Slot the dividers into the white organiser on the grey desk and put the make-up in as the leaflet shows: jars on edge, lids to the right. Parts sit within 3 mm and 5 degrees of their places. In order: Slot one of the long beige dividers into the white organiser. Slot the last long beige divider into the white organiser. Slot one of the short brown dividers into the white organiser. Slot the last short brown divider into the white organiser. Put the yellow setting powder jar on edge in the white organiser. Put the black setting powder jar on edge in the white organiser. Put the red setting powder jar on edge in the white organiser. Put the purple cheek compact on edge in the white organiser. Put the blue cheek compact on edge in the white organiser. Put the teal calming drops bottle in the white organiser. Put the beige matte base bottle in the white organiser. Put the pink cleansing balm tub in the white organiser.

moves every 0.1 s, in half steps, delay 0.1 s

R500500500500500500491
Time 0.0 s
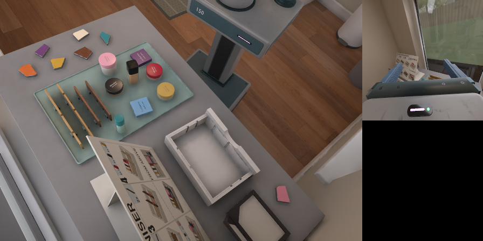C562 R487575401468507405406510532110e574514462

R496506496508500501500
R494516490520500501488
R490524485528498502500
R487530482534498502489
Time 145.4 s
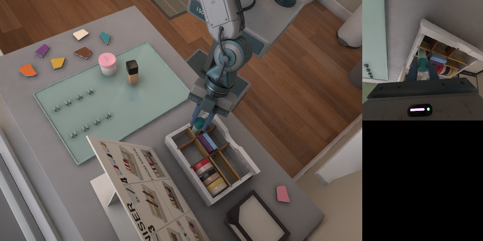C562 R533660329483593468589500455025e511553411

R500510500
R500512500
R500512500
R500510500
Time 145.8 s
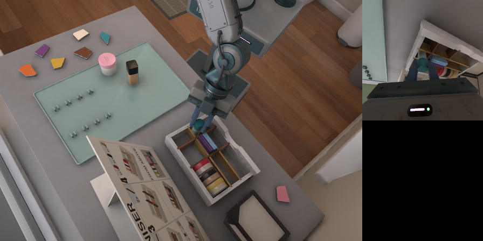C562 R533663329484593468590500455025e510555410

R500508500
R500500500
hold
hold
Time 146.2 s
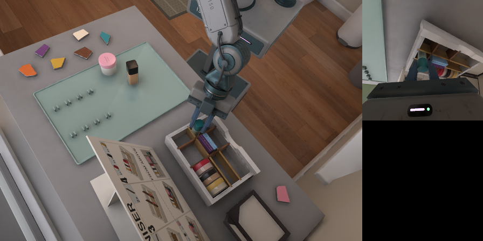C562 R533663329483593468590500455025e510555410

hold
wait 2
R499500501500500500514
R500500500500500500506
R500500500
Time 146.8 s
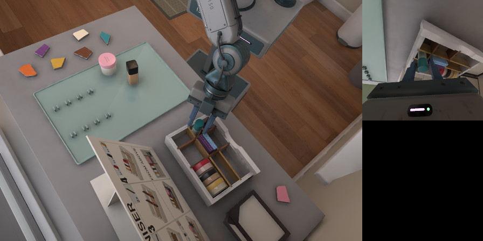C562 R533663329483593467590500455039e510555410

hold
hold
hold
R500470500
R498444504
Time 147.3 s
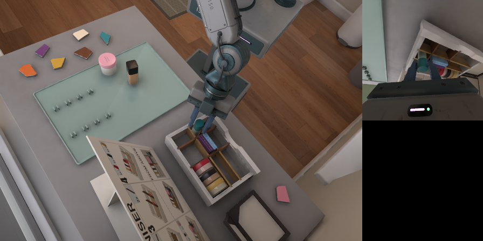C562 R533663329484593468590500455031e510555410

R483440520499506499500
R462452536499514496504e491468556
R443466553500520494500e484472567
R431480567502524493510e486472571
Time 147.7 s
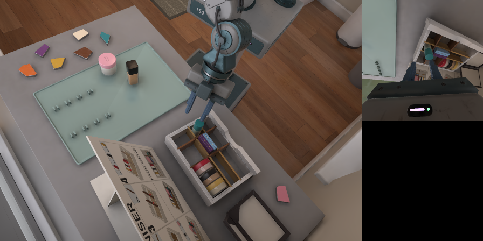C562 R528651334483593468586498449035e510548419

R429490571502526493500e489474569
R426494570502528496505e492478563
R426498570502530496500e495482561
R426500573502530496500e496484556
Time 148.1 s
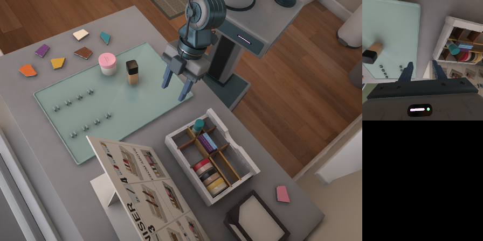C562 R512648349481594473574496433050e508542434

R426500573503530497500e498486552
R426500573506530498500e500488548
R427500572507532496500e500492543
R430498569509530498500e499494538
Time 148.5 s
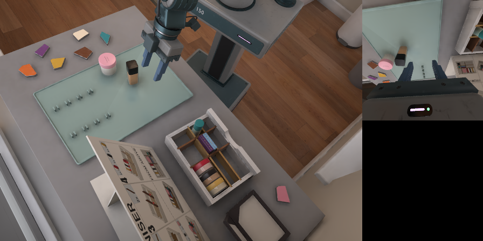C562 R496648365478595480557496418050e507539446

R444498557507524499500e500496530
R459498541506518500500e499498520
R479498521503510500500e501500510
hold
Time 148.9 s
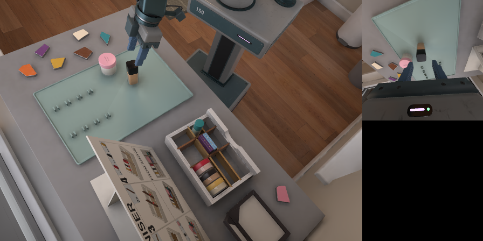C562 R485648376476596488542499409050e507538453

R500500500
hold
R500504500
R497526497501502499500
R493548495
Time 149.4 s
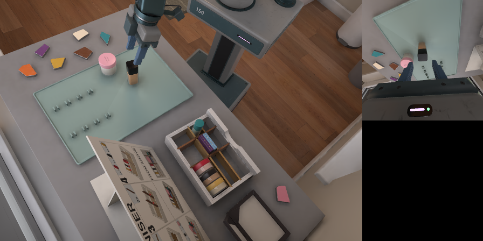C562 R485648377476596488542499409050e507538453

R492550494503502500500
R493542495
R495538497500500500500e478524487
R494534500
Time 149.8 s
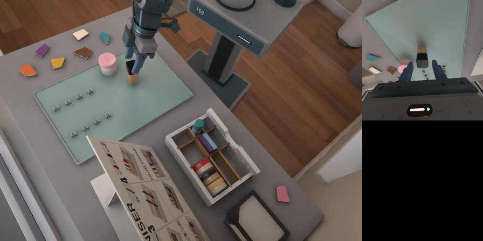C562 R483658376476597490540501409050e503543447

R496520498
hold
R500500500
R500500503500500500460
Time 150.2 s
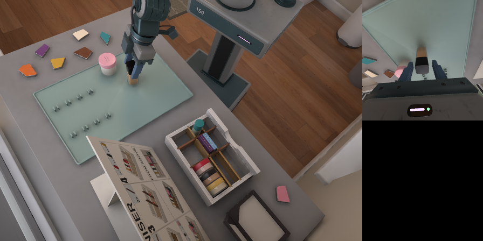C562 R483663375477597490541500409050e500546446

R500500503500500500460
R500500500500500500461
hold
hold
hold
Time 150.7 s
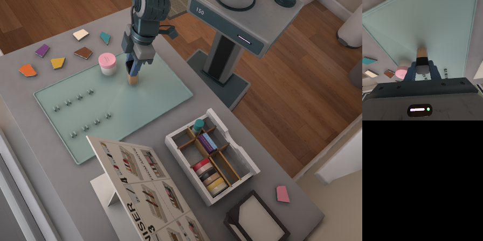C562 R483663375477597490541501409032e500546446

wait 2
R500470500
R504442499
R528440499497498500500e533464522
R556454494494496500500e534464515
